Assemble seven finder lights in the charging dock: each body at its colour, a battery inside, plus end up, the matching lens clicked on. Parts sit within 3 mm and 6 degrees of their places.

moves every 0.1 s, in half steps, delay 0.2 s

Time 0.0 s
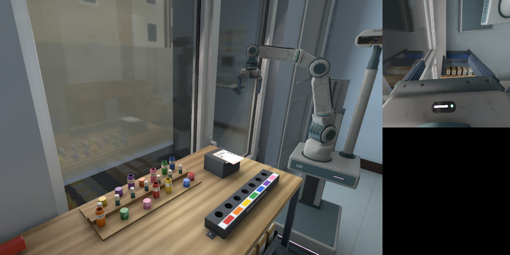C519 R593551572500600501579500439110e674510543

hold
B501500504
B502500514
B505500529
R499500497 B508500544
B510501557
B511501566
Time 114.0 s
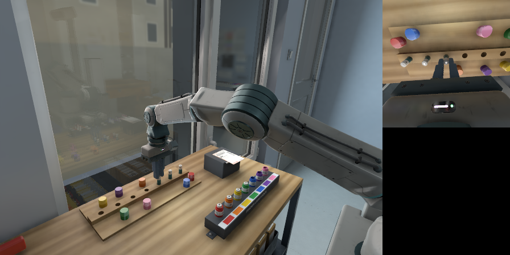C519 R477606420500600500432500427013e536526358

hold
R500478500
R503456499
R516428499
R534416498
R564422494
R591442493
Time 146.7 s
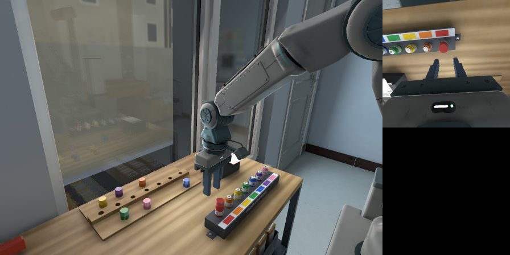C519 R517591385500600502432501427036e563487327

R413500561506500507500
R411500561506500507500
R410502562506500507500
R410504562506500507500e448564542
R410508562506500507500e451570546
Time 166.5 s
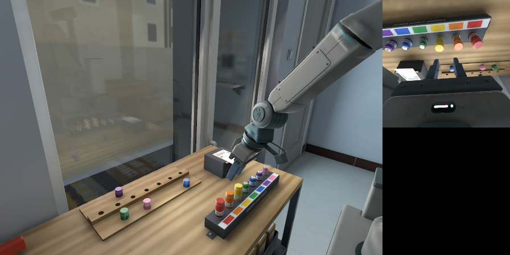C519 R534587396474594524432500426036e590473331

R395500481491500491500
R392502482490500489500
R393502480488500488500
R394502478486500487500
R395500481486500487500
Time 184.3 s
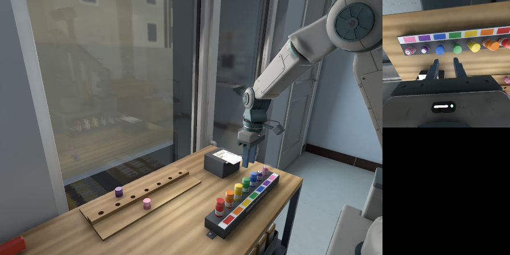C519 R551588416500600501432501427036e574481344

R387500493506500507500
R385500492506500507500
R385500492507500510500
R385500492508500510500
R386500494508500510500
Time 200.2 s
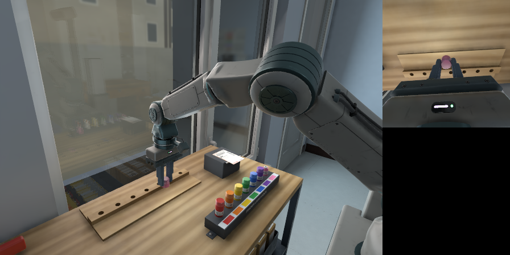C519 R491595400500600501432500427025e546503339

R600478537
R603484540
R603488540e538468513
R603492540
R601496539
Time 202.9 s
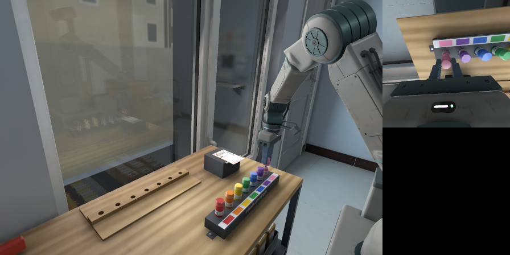C519 R580596436501600500432501427025e576486364

R500520500
R501520498
R500518500
R500514500
R500514500
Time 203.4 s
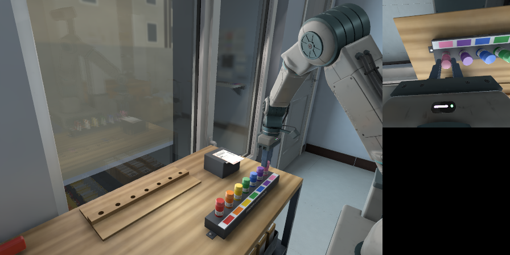C519 R580601436501600500432501427025e574488367

R501514498
R499516497
hold
R501512498
R501506498
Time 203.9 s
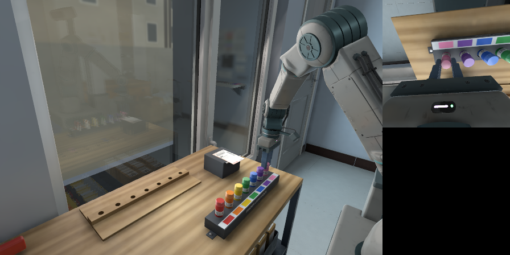C519 R580602436500600501432501427025e574488367

R501500498
R501498498
hold
R500498500
hold
R500500500500500500511
hold
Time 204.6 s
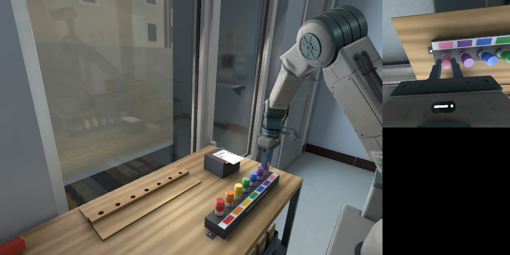C519 R580601436501600500432501427025e574488367

hold
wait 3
R500480500
R500458500
R497426497
R493406492
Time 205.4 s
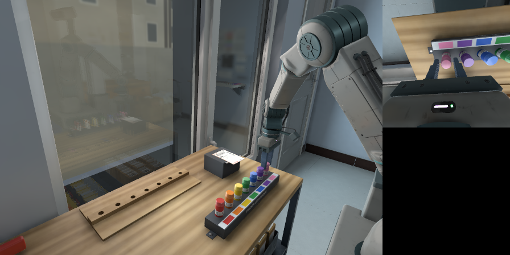C519 R580597436501600500432501427036e576486365

R484398482
R476406471
R469434466
R467468465
R476500476
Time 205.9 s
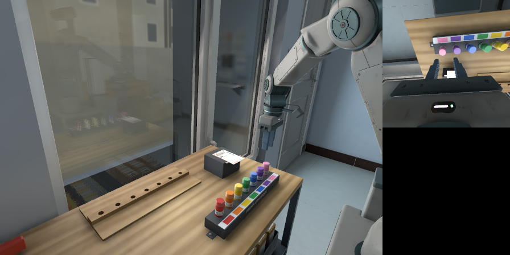C519 R576575432500600501432501427036e585477351

R487518490
R496518498
R498508499
R499502497
hold
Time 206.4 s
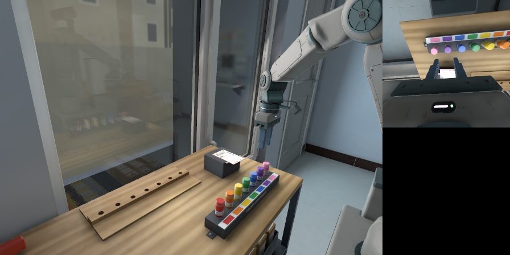C519 R572576427501600500432501427036e585477350

hold
hold
hold
hold
hold
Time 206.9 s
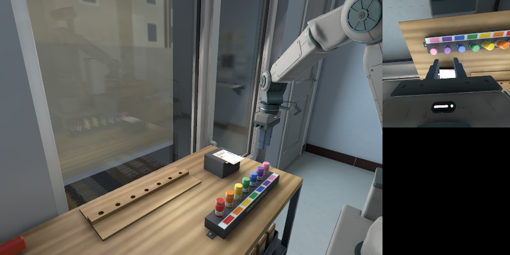C519 R572576427501600500432501427036e585477350

hold
hold
hold
hold
hold
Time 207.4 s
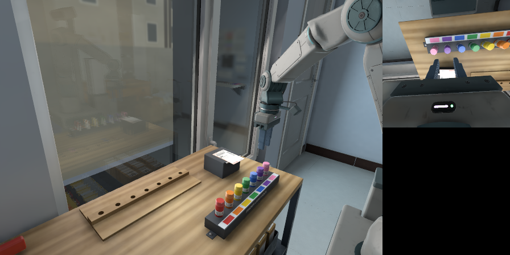C519 R572576427501600500432501427036e585477350

done
